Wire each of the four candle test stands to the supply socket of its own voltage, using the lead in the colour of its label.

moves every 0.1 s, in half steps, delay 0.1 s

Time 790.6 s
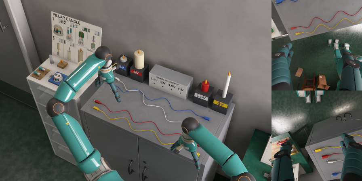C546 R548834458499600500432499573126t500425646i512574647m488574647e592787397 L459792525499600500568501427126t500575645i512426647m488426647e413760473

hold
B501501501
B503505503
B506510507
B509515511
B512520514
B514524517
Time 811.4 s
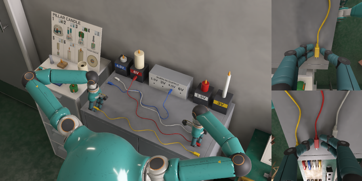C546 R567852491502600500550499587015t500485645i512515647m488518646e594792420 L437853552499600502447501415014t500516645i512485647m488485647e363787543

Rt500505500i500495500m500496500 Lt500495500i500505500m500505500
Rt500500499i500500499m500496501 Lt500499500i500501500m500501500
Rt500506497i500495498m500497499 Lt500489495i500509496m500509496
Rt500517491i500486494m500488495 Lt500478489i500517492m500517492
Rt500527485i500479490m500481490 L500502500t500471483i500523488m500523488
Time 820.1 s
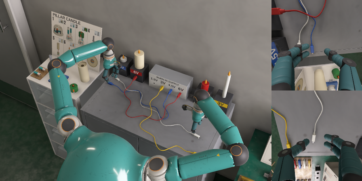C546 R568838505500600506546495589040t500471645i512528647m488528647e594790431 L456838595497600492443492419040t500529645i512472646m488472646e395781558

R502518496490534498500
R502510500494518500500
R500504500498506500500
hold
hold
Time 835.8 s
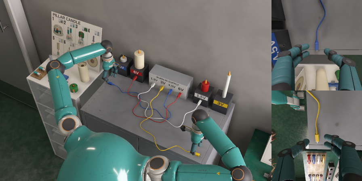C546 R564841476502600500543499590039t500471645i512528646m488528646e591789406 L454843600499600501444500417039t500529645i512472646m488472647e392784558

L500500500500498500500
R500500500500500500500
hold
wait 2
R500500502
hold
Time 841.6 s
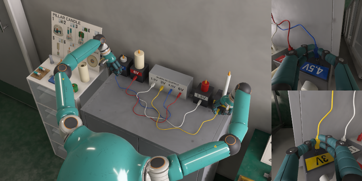C546 R601845533466592520415461536005t500491644i512512646m488513647e593803452 L463846613534592481429538559005t500510644i512487646m488488647e398795564

R506498510 L507500512
R507498514 L507500514t500479489i500515493m500518492
R509500518 L509500516t500477487i500518492m500520491
R511500520 L511500520t500474485i500520490m500523489
R513500523 L513500523t500473484i500522490m500524488
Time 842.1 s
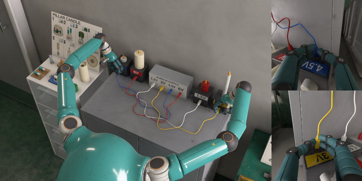C546 R602845535466592519415461536005t500491644i512512646m488513647e591804456 L464846615534592481429538559005t500510644i512487646m488488647e402796565

L511502520502500498500
Li500521490
R504500508e502492494 L506500508
R502500504e505490486 L504500502
R500500500 L502500500
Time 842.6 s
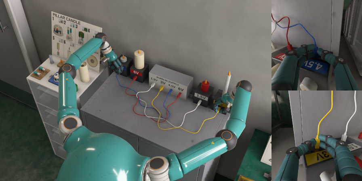C546 R603845536466592519415461536005t500491644i512512646m488513647e590803458 L465846616534592481430538560005t500510644i512487646m488488647e404797565

R498500496 L500500496
hold
R498500498 L500500498t500476486i500519491m500522489
Lt500481490i500515494m500518492
Li500514494
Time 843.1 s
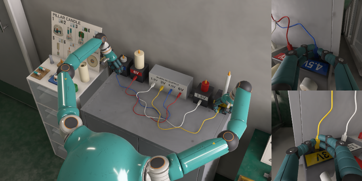C546 R603845535466592520415461536005t500491644i512512646m488513647e591803456 L465846616534592481430538560005t500510644i512487646m488488647e402796565

Rt500525485m500477489 Lt500482490m500517492
Rt500516491i500488494m500485493 Lt500490494i500508496m500510495
R500500500t500496499i500504499m500502498 L500500500t500506500i500495500m500496499
Rt500482502i500515501m500513500 Lt500517501i500486501m500486500
R500498498t500480502i500516501m500515500 Lt500519501i500485501m500484500
R500492492t500484502i500514501m500513501 L494492496t500514501
R499484484t500494500i500506500m500506500 L486484489t500505500i500495500m500495500
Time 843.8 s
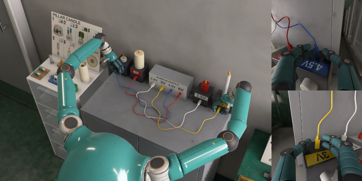C546 R603844535466592520415461536034t500474645i512525646m488525646e591803456 L465846615534592481430539560034t500527645i512475647m488475646e402797565

R495474472t500499500i500501500 L479472481i500499500
R490466462 L471464475
R484460455 L467460465
R478460451 L468458457e449474478
R470462453 L472456451e451474476
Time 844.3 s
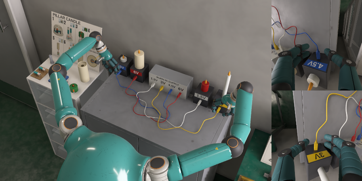C546 R600836526466592520415461536040t500471645i512528646m488528646e594799446 L458837608535592482430538560039t500529645i512472647m488472646e392793562

R466464452 L476460447e453480476
R464468456 L482466447
R465472464 L486470453
R473482475 L489480466
R483488483 L493486478
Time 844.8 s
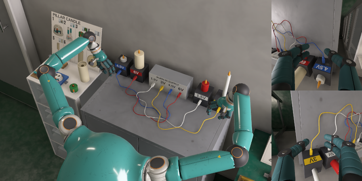C546 R591827515467592521415461536040t500471645i512528646m488528646e595795433 L452827595535592482430538560039t500529645i512472647m488472646e380788555

R492494492 L497492488
hold
R500500500 L500500502498500500500
hold
hold
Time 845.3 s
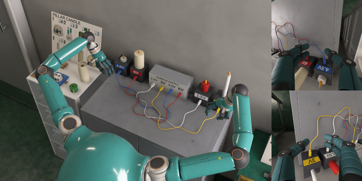C546 R590826513466592520415461536040t500471645i512528646m488528646e595794430 L452826593535592481430539559039t500529645i512472647m488472646e378788554

hold
hold
hold
hold
hold
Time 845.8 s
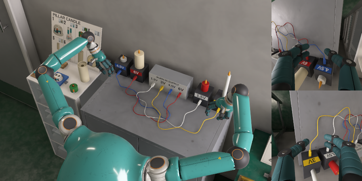C546 R590826513466592520415461536040t500471645i512528646m488528646e595794430 L452826593535592481430539559039t500529645i512472647m488472646e378788554

hold
hold
hold
hold
hold
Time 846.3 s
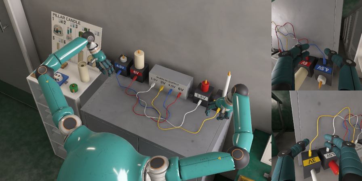C546 R590826513466592520415461536040t500471645i512528646m488528646e595794430 L452826593535592481430539559039t500529645i512472647m488472646e378788554

done
